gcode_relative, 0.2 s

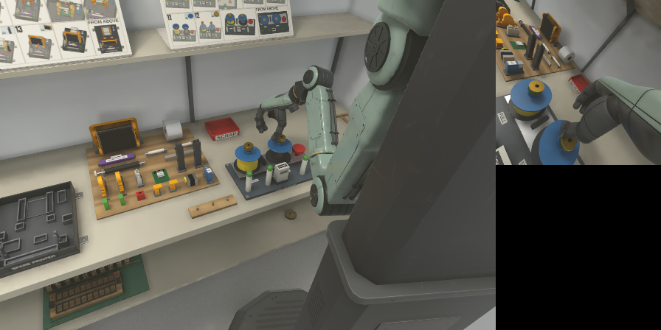R 533 92 125, -1 1 -100, 70 72 0, 38, tips 37 30 148, 31 87 150, 8 86 150, -14 48 80. Base. Camera -331 297 747, 74 -11 -67, -10 -99 6

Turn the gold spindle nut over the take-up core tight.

G91 G1 X-9.3 Y-14.4 Z-0.6 A-0.4 B0.1 C1.1 S34.0
M100 (thumb) -3.7 3.2 0.0
M100 (base) 0.3 0.0 0.0
